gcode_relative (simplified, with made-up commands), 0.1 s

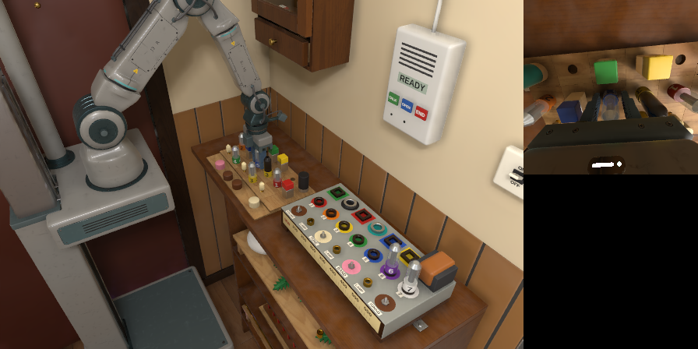R 488 -6 25, 0 0 -100, 2 -100 0, 38. Base. Camera 39 -954 776, 34 72 -61, 88 -46 -5

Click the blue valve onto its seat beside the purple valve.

G91 G1 X0.0 Y0.0 Z0.0 A0.0 B0.0 C0.0 S0.4
